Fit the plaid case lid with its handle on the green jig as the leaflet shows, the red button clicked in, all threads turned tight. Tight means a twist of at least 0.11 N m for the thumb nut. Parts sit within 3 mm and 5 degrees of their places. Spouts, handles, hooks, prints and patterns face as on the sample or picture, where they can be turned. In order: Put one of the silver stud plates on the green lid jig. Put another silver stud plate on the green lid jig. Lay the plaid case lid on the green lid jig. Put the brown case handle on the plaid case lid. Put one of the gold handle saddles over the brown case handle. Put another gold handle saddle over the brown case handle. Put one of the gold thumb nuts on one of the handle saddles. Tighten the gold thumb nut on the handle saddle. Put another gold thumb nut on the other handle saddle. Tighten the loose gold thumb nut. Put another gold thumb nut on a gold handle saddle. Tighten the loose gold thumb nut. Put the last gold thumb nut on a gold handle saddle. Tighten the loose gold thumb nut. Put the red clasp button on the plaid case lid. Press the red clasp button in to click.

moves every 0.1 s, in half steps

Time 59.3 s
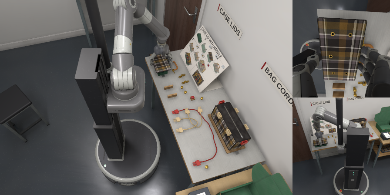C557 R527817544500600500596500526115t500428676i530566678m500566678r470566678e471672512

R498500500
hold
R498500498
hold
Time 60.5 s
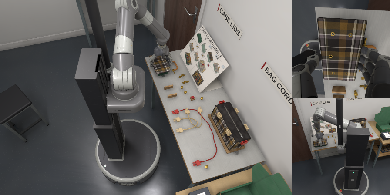C557 R527821544499600500596501526115t500428676i530566678m500566678r470566678e473675513

R500514498
R500514498
R498508500
hold
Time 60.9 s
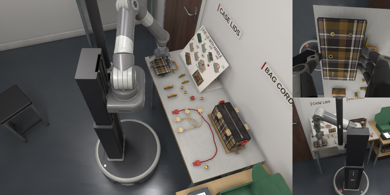C557 R527824544499600500596501526115t500428676i530566678m500566678r470566678e474676514

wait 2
Rt500509501i500495500m500496500r500496500
Rt500501500i500500501m500500501r500500501
Rt500499500i500502500m500502500r500502500
Rt500497500i500503500m500503500r500503500
Rt500496500i500503500m500503500r500503500
Rt500494500i500508500m500507500r500507500
Rt500497500
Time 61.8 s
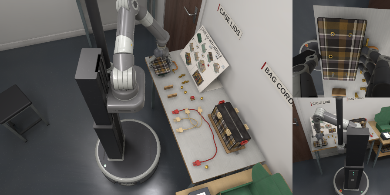C557 R526824544499600500596501526125t500423676i530571678m500571679r470571679e474676514

hold
Rt500501500i500501500
hold
R500490498
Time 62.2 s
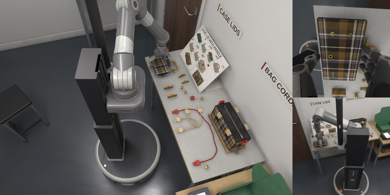C557 R526823544499600500596501526130t500422676i530575678m500575679r470575679e474676514

R500470498
R500456500
R500456500e484474488
R500468500e486482492
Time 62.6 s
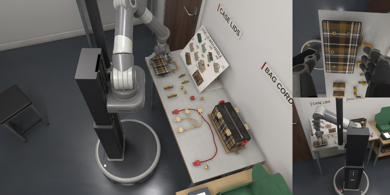C557 R527815544500600500596500526130t500422676i530575678m500575679r470575679e472671511

R500486500e494492496
hold
hold
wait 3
R502498500
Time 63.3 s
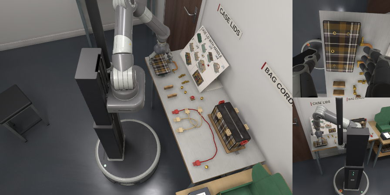C557 R527814544499600500596501526130t500422676i530575678m500575679r470575679e471670511

hold
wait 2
Ri500503500m500502500r500504499
Rt500496501i500516497m500505500r500513497
Rt500490501i500528492m500510500r500531491
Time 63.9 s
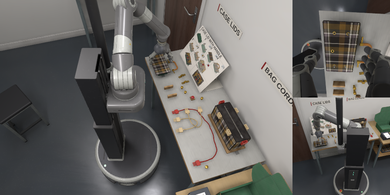C557 R527814544499600500596501526133t500421676i530581678m500577679r470580678e471670511

Rt500488501i500537485m500512500r500540484
Rt500493501i500533482m500510500r500530485
Rt500494499i500521486r500515489
Rt500497499r500507494
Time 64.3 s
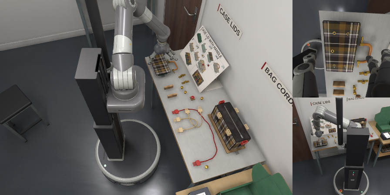C557 R527814544499600500596501526153t500410677i530621660m500591678r470617664e471670511

Rr500510492
Rr500508492
R504500500500496500500t500508500m500491500r500503497
R508500502500492500500t500512500m500488500
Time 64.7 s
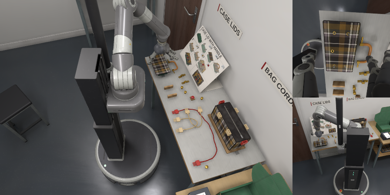C557 R527814544499600500596501528153t500410676i530624657m500588679r470622659e472670511

R510500506500488500500t500511499m500490499
R510502506500486500500t500509499m500491499
R510502506500486500500t500507499m500490499
R512502506500486500500t500507500m500489500
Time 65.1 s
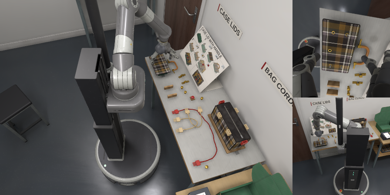C557 R529814545499600500593501537127t500423676i530624657m500573678r470621660e474671511

R514500508500482500500t500507500m500488500
R518502510500478500500t500507500m500488500
R518502510502478500500t500507500m500488500
R518502510502478500500t500508500m500488500
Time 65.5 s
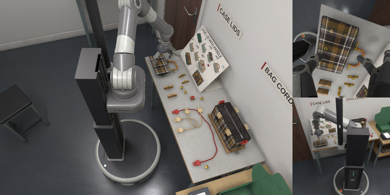C557 R533815548499600500586501551104t500431676i530624657m500558678r470621660e479671511

R520502510500478500500t500508500m500488500
R518504512500476500500t500509500m500488494
R518504510500476500500t500509500m500488489
R518502510500478500500t500510500m500487484
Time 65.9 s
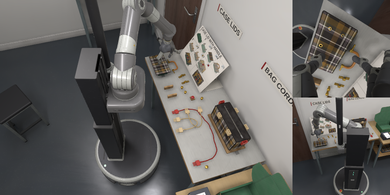C557 R537815550499600500575501566079t500440676i530624657m500542672r470621660e484673511

R518502510500478500500t500510500m500489488e514510502
R518504512502476500500t500510498m500490493e514510502
R520504510502476500500t500511492m500491498e518508500
R520504510500478498500t500512486m500488499e520508500
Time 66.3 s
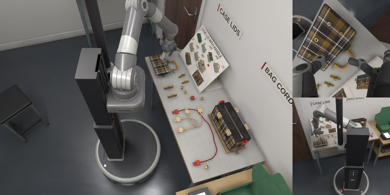C557 R541816552499600500562500579053t500452674i530624657m500528660r470621660e488675512

R518504510500478498500t500512484m500495500e520508500
R518504510500476500500t500511489m500495500e520508500
R518506510500476500500t500508494m500497500
R520506510500478500500t500507499
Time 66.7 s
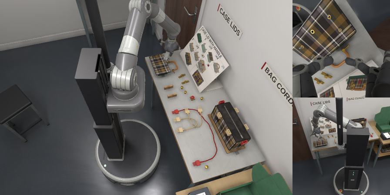C557 R545817554500600500548500587032t500466658i530624657m500521660r470621660e492677512

R518508510500478500500t500506500
R518508510502478500500t500506501
R518510510502478500500t500506500
R518510510500478500500t500505500
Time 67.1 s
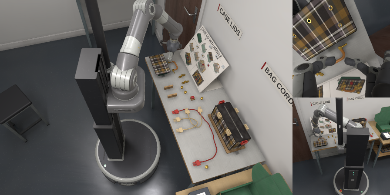C557 R550819557500600500530500595022t500474658i530624657m500519660r470621660e497680511

R516510508500482500500t500505500
R510510508500486500500t500500499i500499501m500497499
R508512504500490500500t500502499i500494505m500494498r500500499
R504514502500494500500t500500499i500500499m500499500r500503497
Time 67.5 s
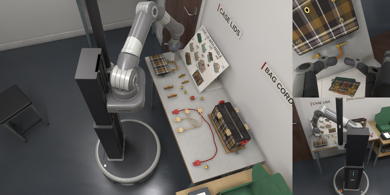C557 R552821559500600500520501598018t500477658i530624658m500518660r470621660e500683512

R504516502502496500500t500502501i500502498m500502501r500503497
R504516502502496498500r500503497
R502512500r500503497
R500504500500498500500r500503497
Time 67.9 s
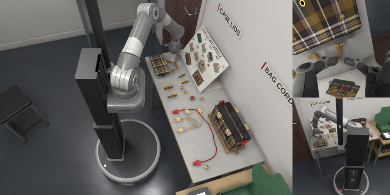C557 R553825559500600500516500599017t500478658i530625656m500518660r470617663e502686512

Rr500504497
hold
Rr500504497
R500510500r500505496
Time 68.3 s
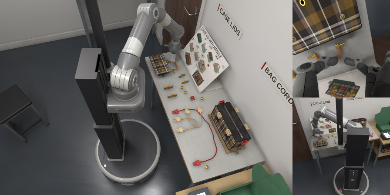C557 R553825559500600500515500599017t500479658i530625656m500518660r470620661e502686512

R500528500r500505495
R500538498
R500536498r500504496
R500524500r500503497
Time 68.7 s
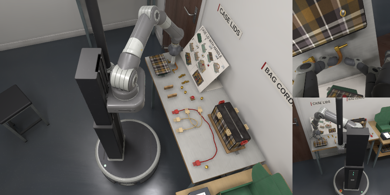C557 R553832559500600500516500599017t500479658i530625656m500518660r470621661e504691513

Rr500503497e496512506
R500502500r500503497
Rr500503497
Rr500503497
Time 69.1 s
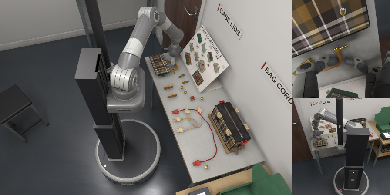C557 R553834559500600500516500599017t500479658i530625656m500518660r470619662e503692514

Rt500505500m500495500r500505495
hold
Rt500505500m500495500
Rt500504500m500495500
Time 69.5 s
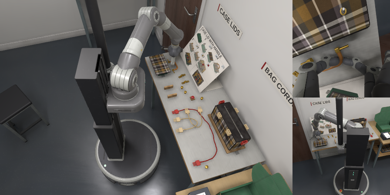C557 R553834559500600500516500599007t500483658i530625656m500514660r470619662e503692514

Rt500504500m500495500
Rt500500499i500499501m500498499
Rt500501498i500496504m500496497r500504497
Rt500503497i500493506m500494496r500499501
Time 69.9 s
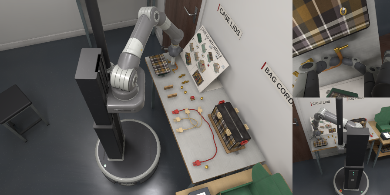C557 R553834559500600500516500599006t500483659i530624657m500512660r470619662e503692514

Ri500493506r500494504
Rt500505497i500492506m500494497r500491507
Ri500492506r500492506
Ri500492506r500492505
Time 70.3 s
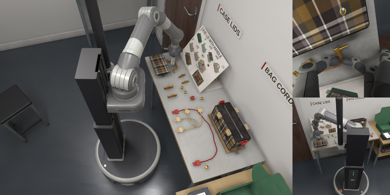C557 R553834559500600501515499599005t500484658i530614665m500512660r470614666e503692514

Ri500492505r500493505
R500492498i500492505r500493505
R500478498i500492505r500492505
R500466498i500492505r500496502
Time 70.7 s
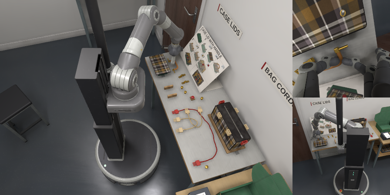C557 R554830559500600501516499599005t500484658i530606671m500512659r470605672e503690513

R498458500i500492505
R498464500i500494503r500497502
Rr500494503
hold
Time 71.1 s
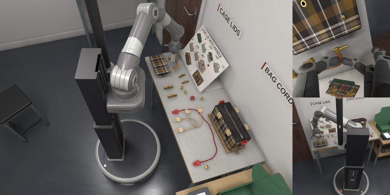C557 R553825559500600500516500599005t500484658i530598675m500512659r470601674e501685512

Ri500497501r500498501
Ri500497501r500497501
R494490498
R480478498500502500500
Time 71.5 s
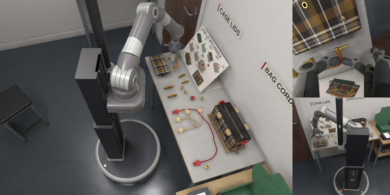C557 R552823559500600500516500599005t500484658i530595676m500512659r470597675e501685512

R462466499500504500500i500499500r500497501
R446458497500504500500
R436462495498504500500
R428476495498506500500e446466497
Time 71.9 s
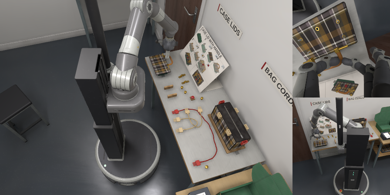C557 R540816558500600500519500598005t500484658i530594676m500512659r470595676e493675510

R436492495e452480501
R452500497500502500500
R472504497
R490502498498502502500
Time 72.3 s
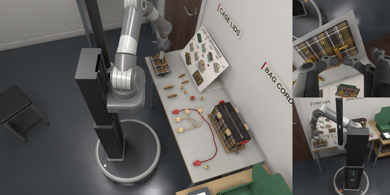C557 R531816557500600500521500598005t500484658i530594676m500512659r470595676e485672510

hold
hold
R500500500
R500510500
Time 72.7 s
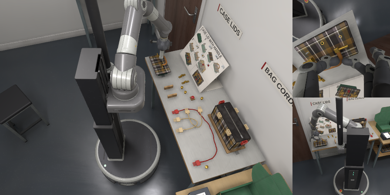C557 R531816558500600500522500598005t500484658i530594676m500512659r470595676e485672511

R498530500
R498538500502500500500
R500528500
R500516498
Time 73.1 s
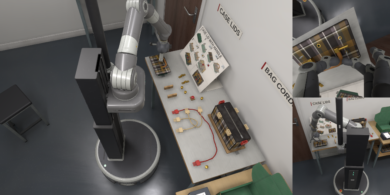C557 R531822558500600500522500598005t500484658i530594676m500512660r470595676e487676512

R500512498
R500510500
Rm500495498
Rt500503499i500503499m500498500r500502499
Ri500507497r500506497
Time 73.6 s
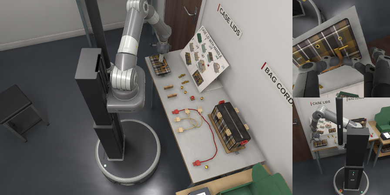C557 R531824558500600500522500598005t500484658i530595676m500512660r470595676e488678513

Rt500502499i500510496r500509495
Rt500501499i500503499m500499500r500503499
Rt500500499i500494502m500499500r500495502
Rt500498500i500494503m500501500
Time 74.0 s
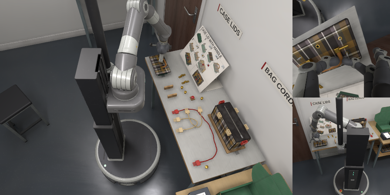C557 R531824558500600500522500598006t500483658i530600674m500512660r470600674e488678513

Rt500497500i500495502m500503500
Rt500496500m500505500
Rt500496500
Rt500498500i500509495m500503500r500509496
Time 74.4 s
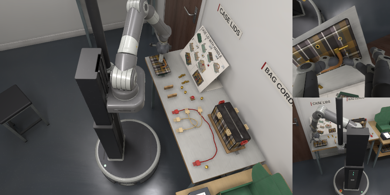C557 R530824558500600500522500598013t500480658i530595676m500516660r470595675e488678513

Ri500519490m500502500r500514492
R500488500i500520488r500521488
R500470500i500517488r500518488
R500456500i500512491r500514490
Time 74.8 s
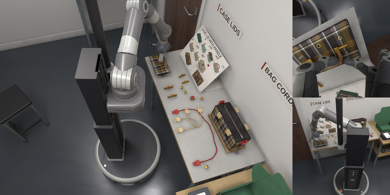C557 R531821558500600501522499598016t500479658i530616664m500518660r470616664e487676512

R500456498i500508493r500508494
R500466498i500504496r500505496
Ri500502498
hold
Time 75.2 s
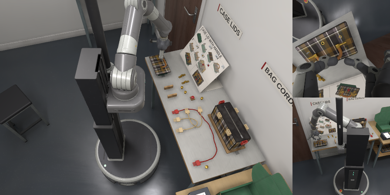C557 R530814558500600501522499598016t500479658i530624657m500518660r470624657e486671509

hold
hold
R498502486500508500500e488498502
R493506470500516500500e486494500
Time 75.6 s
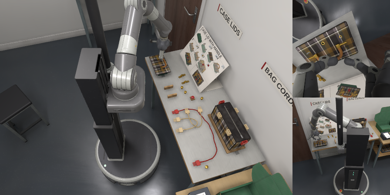C557 R530814556500600500524500597016t500479658i530624657m500518660r470624657e485671510

R487512456500524500500e490488494
R487514446500530500500
R485514442500532500500
R485516444498532500500
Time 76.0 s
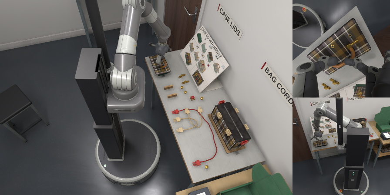C557 R527817545500600501544499590016t500479658i530624657m500518660r470624657e483668508

R487520452498526500500
R491524466500520500500
R498522482
R504518494
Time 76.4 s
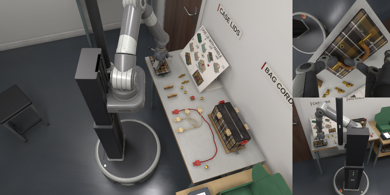C557 R526822538500600500557500582016t500479658i530624657m500518660r470624657e484668508

R506510502
R506502504
R504498502
hold
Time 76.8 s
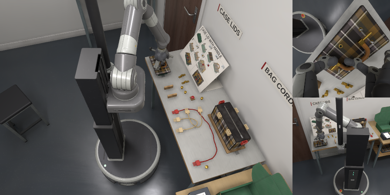C557 R527823538500600500557500582016t500479658i530624657m500518660r470624657e485669509

hold
hold
R498496498t500499500m500502500
R500488498
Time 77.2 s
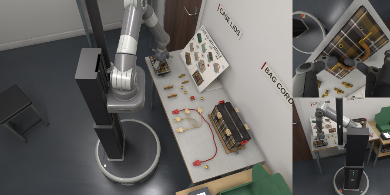C557 R527823538500600500557500582017t500479658i530624657m500519660r470624657e485669509

R508472494500496500500
R520460486500488500500
R545468467502474500500
R569484449502460502500
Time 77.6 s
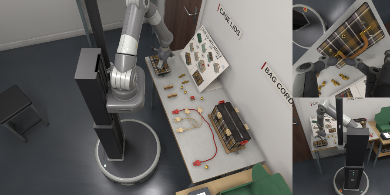C557 R534816533500600501544499590019t500478658i530624657m500520660r470625657e489663504

R583494442502454502500e585486460
R583496442504452500500e583490456
R579498444504452500500
R581500442504454500500
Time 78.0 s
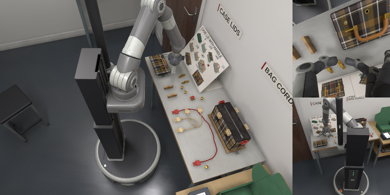C557 R552816520499600503508497600019t500478658i530624657m500520660r470625657e508661494

R581504442504454500500
R579506445504454500500
R577510445504454498500
R571518449504458498500
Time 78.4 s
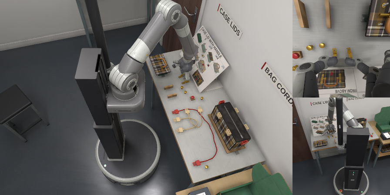C557 R567817509498600506477494597019t500478658i530624657m500520660r470625657e526662481

R547528467502472498500
R522534488502488500500
R504522500
R500506500500500498500
